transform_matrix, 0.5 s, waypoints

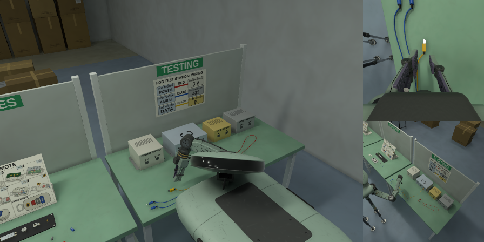R 662 -77 903, 3 31 -95, 99 -11 0, 27. Base. Camera -378 489 1966, 75 -44 -50, -52 -86 -2
matrix: 0.109 0.993 0.033 0.662 0.945 -0.114 0.307 -0.077 0.309 -0.002 -0.951 0.903; gripper: 0.027
base: 0.000 0.000 0.000

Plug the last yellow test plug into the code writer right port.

matrix: 0.112 0.993 0.037 0.666 0.946 -0.118 0.303 -0.060 0.305 0.001 -0.952 0.824
